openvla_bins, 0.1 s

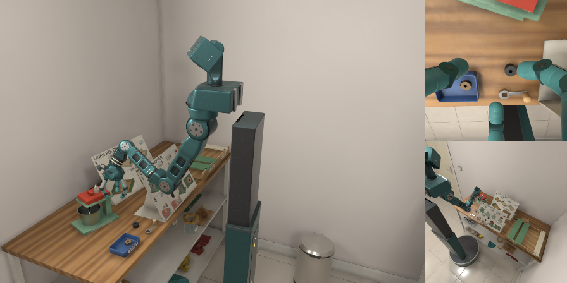R -471 254 1573, -3 93 37, 81 -19 55, 59, tips 0 -42 152, 30 17 152, -32 18 153. Base. Camera 1861, 2 -93 -37

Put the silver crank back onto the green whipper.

142 140 128 129 116 123 82 128 131 128 127 128 128 130 127 128 128 128 128
